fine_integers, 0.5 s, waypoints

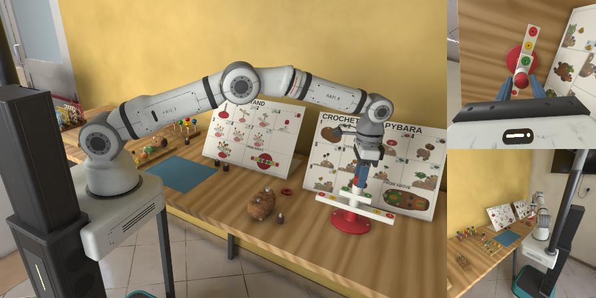R 425 -642 159, -1 0 -100, 96 29 0, 38. Base. Camera -457 -675 631, 79 45 -43, 49 -87 -1
42486,-64200,15882,-18738,-25142,16,3801,0,0,0

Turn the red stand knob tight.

42513,-64184,15829,-25848,-17731,-3,2401,-10,-1,1
